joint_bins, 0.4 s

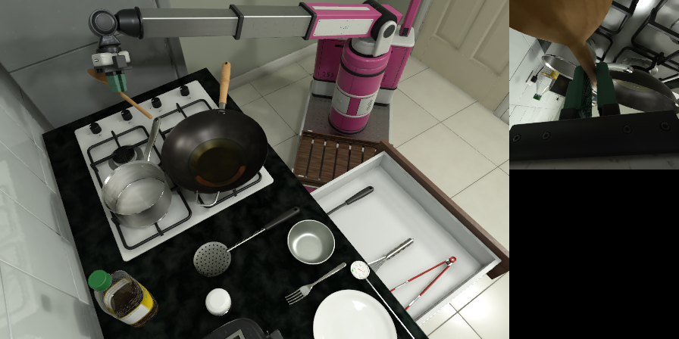R joints 49 107 281 299 33 -93 64, 734 -780 1090, 53 21 -82, -82 36 -44, 10. Camera 1390 -156 1774, -54 -17 -82, -24 97 -4

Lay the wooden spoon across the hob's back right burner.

131 117 155 154 132 112 114 1
